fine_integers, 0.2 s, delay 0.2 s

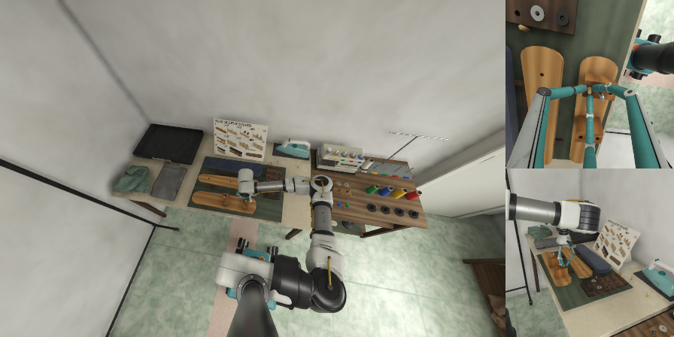R 409 144 912, -4 1 -100, -96 28 4, 13, tips 0 -13 199, 10 6 199, -11 7 199. Base. Camera 42 12 1993, 48 11 -87, 23 -97 0
40890,14351,91153,18646,-24969,-475,1278,0,-1318,19869,1028,593,19939,-1127,708,19923,0,0,0

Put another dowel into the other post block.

46531,11638,94521,18710,-25032,-289,1853,0,-1518,19869,1428,794,19939,-1373,822,19923,6,10,0
